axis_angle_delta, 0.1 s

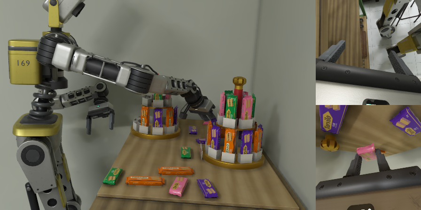R 680 -51 938, 63 29 -72, -50 86 -9, 36. L 212 113 858, -5 -62 -78, -82 47 -32, 110. Base. Camera 180 -1387 1292, 19 96 -20, 98 -19 4

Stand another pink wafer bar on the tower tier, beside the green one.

right position: -3.7 -3.3 2.2; rotation: -0.49 -0.14 0.86 16.2; gripper: 3.4
left position: 0.0 0.0 0.0; rotation: 0.98 -0.19 0.11 0.1
base: 0.0 0.0 0.0
